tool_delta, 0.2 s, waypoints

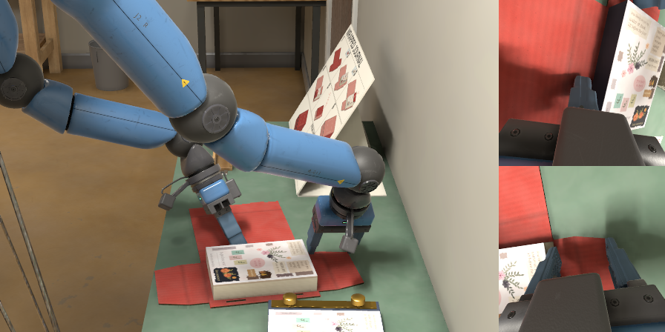R 144 759 1293, -16 89 44, 98 9 17, 63. L -26 772 1320, 45 82 -36, 15 -47 -87, 0. Base. Camera 792, 0 42 91, 100 1 0

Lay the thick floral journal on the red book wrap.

R499492500499500500500 L499498502499500500500 B500500500
